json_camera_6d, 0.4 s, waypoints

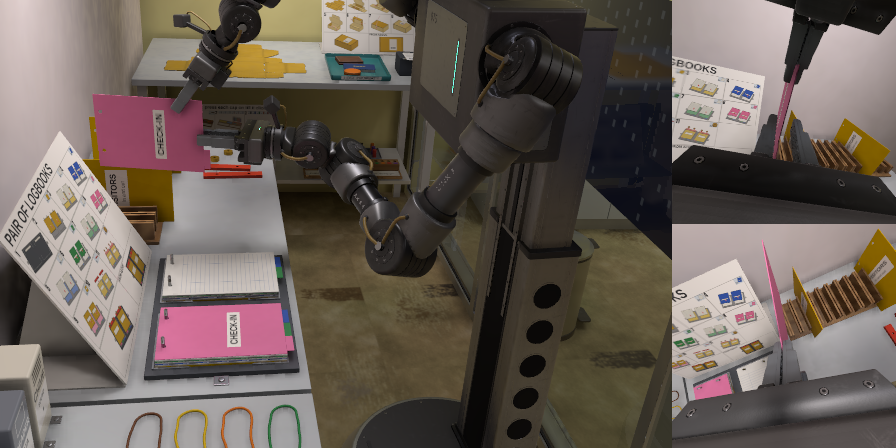R -299 -226 1414, -61 69 39, 6 -45 89, 1. L -254 -168 1443, -100 -7 3, 6 -46 89, 20. Base. Camera 1616, 5 -89 -46
{"right": {"position": [-0.299, -0.226, 1.414], "rotation": [-0.793, -0.562, -0.237, 0.057, -0.455, 0.889], "gripper": 0.001}, "left": {"position": [-0.254, -0.168, 1.443], "rotation": [0.049, -0.886, -0.461, 0.055, -0.459, 0.887], "gripper": 0.020}, "base": [0.000, 0.000, 0.000]}

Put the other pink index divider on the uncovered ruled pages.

{"right": {"position": [-0.298, -0.227, 1.415], "rotation": [-0.792, -0.563, -0.237, 0.057, -0.454, 0.889], "gripper": 0.000}, "left": {"position": [-0.270, -0.169, 1.444], "rotation": [0.048, -0.888, -0.458, 0.058, -0.455, 0.889], "gripper": 0.020}, "base": [0.000, 0.000, 0.000]}
